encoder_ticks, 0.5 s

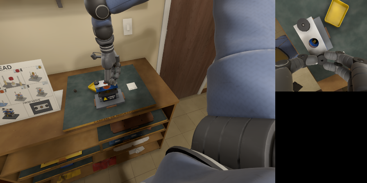R joints 133 41 -126 126 -69 20 -147, 626 -241 167, 3 -3 -100, 71 -71 4, 14, tips 0 -20 158, 15 17 159, -15 17 159. Torso joints 630. Base. Camera 122 -52 589, 58 -41 -70, -57 -82 0
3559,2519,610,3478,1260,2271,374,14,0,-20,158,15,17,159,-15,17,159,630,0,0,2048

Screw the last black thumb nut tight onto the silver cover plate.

3534,2519,638,3459,1229,2292,1007,1,0,-14,155,15,13,158,-15,12,158,628,0,0,2048
